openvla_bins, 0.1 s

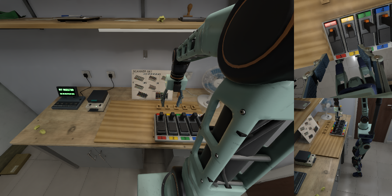R 144 34 599, 0 75 66, 100 1 -1, 80. Base. Camera 703, 0 -75 -67

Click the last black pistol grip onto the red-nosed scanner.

done
